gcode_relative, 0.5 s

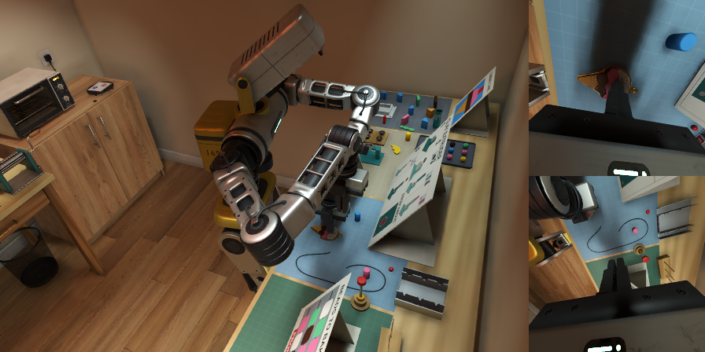R 328 -200 264, 0 0 -100, 98 -22 0, 3. L 273 -64 24, 0 0 -100, 98 -20 0, 0. Base. Camera 420 -918 982, -29 72 -64, 95 28 -12

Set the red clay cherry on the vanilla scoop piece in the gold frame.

T1 G91 G1 X39.6 Y-64.9 Z7.6 A-1.3 B0.3 C-28.9 S24.0
T2 G91 G1 X0.0 Y0.1 Z84.1
